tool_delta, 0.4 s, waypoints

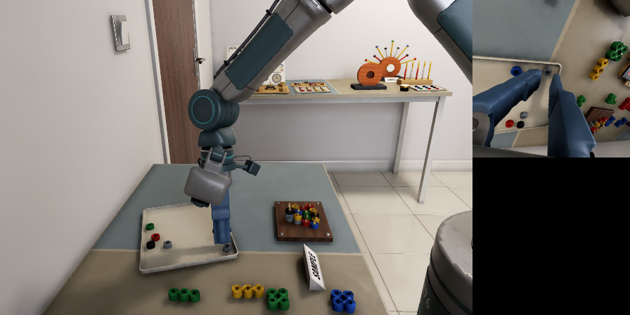R -40 392 555, 3 97 -25, 7 -25 -97, 18. Base. Camera 432, -1 38 93, 100 3 0

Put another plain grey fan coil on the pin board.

R499501516 B500500500
